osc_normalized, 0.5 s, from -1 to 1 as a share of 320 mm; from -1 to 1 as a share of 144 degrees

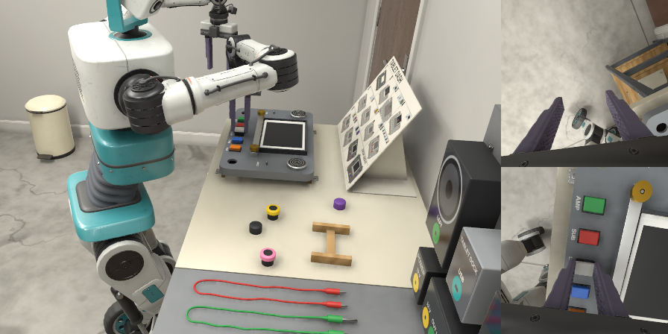R 388 73 77, 0 0 -100, 87 -50 0, 30. L 460 439 145, 0 0 -100, 65 -76 0, 70. Base. Camera -120 -1121 720, 36 78 -52, 91 -41 2

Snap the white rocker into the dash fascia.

[0.001, -0.002, -0.079, 0.000, 0.000, 0.000, 1.00, 0.000, 0.000, 0.000, 0.000, 0.000, 0.000, -0.10, 0.000, 0.000, 0.000]
